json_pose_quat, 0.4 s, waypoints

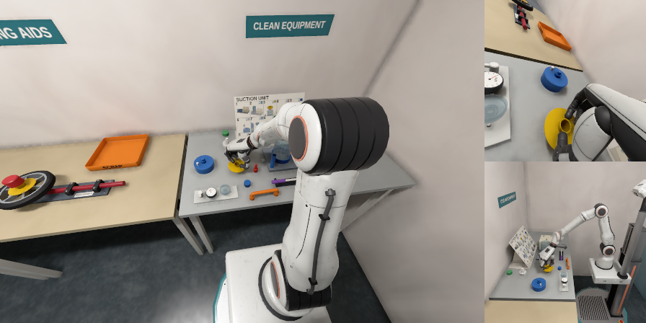R 591 93 40, 1 0 -100, 71 71 0, 18, tips 24 36 155, 25 90 156, 9 62 105, -14 57 94, -30 56 84. Base. Camera 20 145 691, 67 -9 -74, -14 -99 0
{"arm": {"position": [0.591, 0.093, 0.040], "rotation": [0.002, 0.384, 0.923, 0.001], "gripper": 0.018, "thumb": [0.024, 0.036, 0.155], "index": [0.025, 0.090, 0.156], "middle": [0.009, 0.062, 0.105], "ring": [-0.014, 0.057, 0.094], "little": [-0.030, 0.056, 0.084]}, "base": [0.000, 0.000, 0.000]}

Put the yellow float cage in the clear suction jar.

{"arm": {"gripper": 0.015, "thumb": [0.024, 0.039, 0.154], "index": [0.026, 0.084, 0.156], "middle": [0.009, 0.062, 0.106], "ring": [-0.014, 0.057, 0.093]}}
